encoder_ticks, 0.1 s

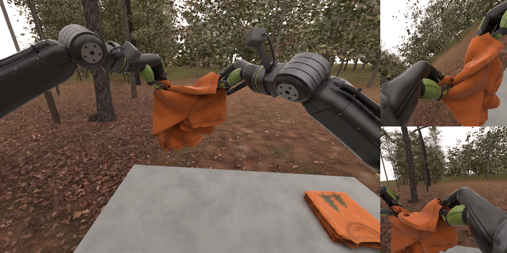R joints 97 31 -56 94 50 -58 82, 599 -25 549, 46 71 -53, 85 -18 50, 0, tips 18 53 119, 23 61 127, 4 53 124, -13 50 122, -27 52 109. L joints 122 42 -87 81 90 -48 20, 615 138 542, 50 -27 -82, -73 39 -57, 0, tips 22 -44 123, 22 -60 128, 2 -50 126, -13 -47 122, -28 -49 109. Torso joints 393. Base. Head 5 22. Camera 116 9 620, 92 8 -38, 9 -100 0
3149,2396,1407,3120,2615,1387,2981,0,18,53,119,23,61,127,4,53,124,-13,50,122,-27,52,109,3438,2522,1056,2970,3075,1501,2280,0,22,-44,123,22,-60,128,2,-50,126,-13,-47,122,-28,-49,109,393,0,0,2048,2105,2299

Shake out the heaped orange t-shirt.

3185,2383,1384,3105,2608,1359,2929,0,21,79,101,19,31,113,4,43,119,-13,50,122,-27,51,109,3440,2521,1048,2977,3068,1483,2295,0,22,-81,99,19,-25,112,5,-38,119,-13,-47,122,-28,-49,109,393,0,0,2048,2105,2301
